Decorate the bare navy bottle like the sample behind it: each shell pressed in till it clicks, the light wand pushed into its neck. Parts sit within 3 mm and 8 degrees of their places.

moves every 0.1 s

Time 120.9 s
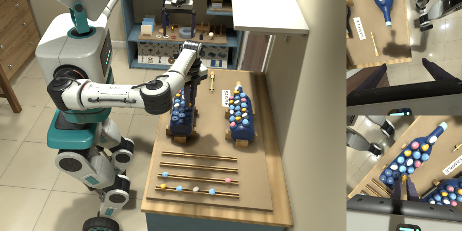C544 R520708485500600500586500551016e491638415 L510685592500600500401500511128e443629624

R500507499
R500510499
R500514499
R499514499
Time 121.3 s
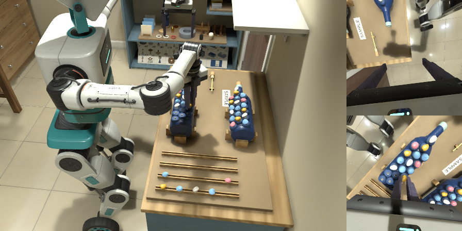C544 R521709485501600501586499551015e491638415 L509685592500600500401500511128e443629624

hold
hold
R498503498
R499493497
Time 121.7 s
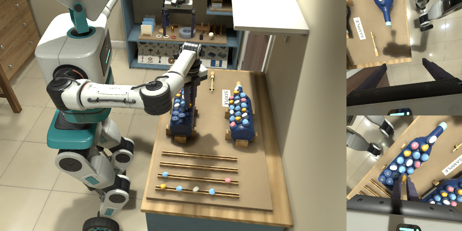C544 R520709485501600501586499551015e491638415 L509685592500600500401500511128e443629624

R503488493
R505489491
R504496493
hold
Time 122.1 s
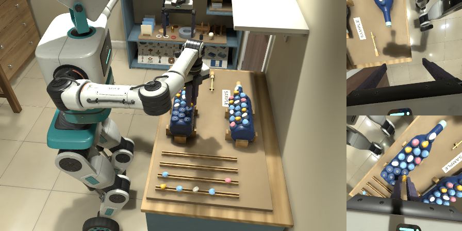C544 R522705482500600500586500551015e491637413 L510685591500600500401500511128e443629624

R500501500
hold
hold
hold
